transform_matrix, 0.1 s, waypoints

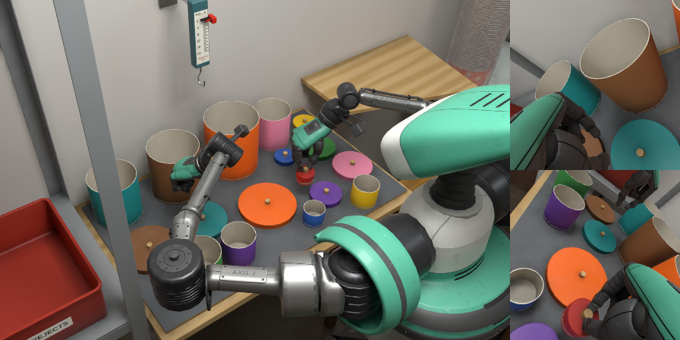R 467 -86 118, 0 -1 -100, 31 95 -1, 0, tips 14 35 125, 16 58 126, 7 43 66, -10 40 59, -21 40 54. L 539 217 144, 0 -1 -100, -93 -37 0, 11, tips 15 -28 124, 15 -65 126, 6 -43 74, -10 -40 66, -22 -39 59. Base. Camera -294 696 1111, 57 -46 -68, -61 -79 3
right matrix: -0.951 0.310 -0.003 0.467 0.310 0.951 -0.005 -0.086 0.001 -0.006 -1.000 0.118; gripper: 0.000; thumb: 0.014 0.035 0.125; index: 0.016 0.058 0.126; middle: 0.007 0.043 0.066; ring: -0.010 0.040 0.059; little: -0.021 0.040 0.054
left matrix: 0.373 -0.928 -0.001 0.539 -0.928 -0.373 -0.006 0.217 0.005 0.003 -1.000 0.144; gripper: 0.011; thumb: 0.015 -0.028 0.124; index: 0.015 -0.065 0.126; middle: 0.006 -0.043 0.074; ring: -0.010 -0.040 0.066; little: -0.022 -0.039 0.059
base: 0.000 0.000 0.000

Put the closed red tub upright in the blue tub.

right matrix: -0.950 0.312 0.002 0.388 0.312 0.950 -0.001 -0.051 -0.002 0.000 -1.000 0.127; thumb: 0.016 0.051 0.120; index: 0.018 0.043 0.121; middle: 0.007 0.044 0.064; ring: -0.010 0.041 0.057; little: -0.022 0.041 0.051
left matrix: 0.372 -0.928 -0.001 0.539 -0.928 -0.372 -0.006 0.217 0.005 0.003 -1.000 0.144; middle: 0.007 -0.043 0.074; ring: -0.010 -0.040 0.065; little: -0.021 -0.039 0.059
base: 0.000 0.000 -0.001
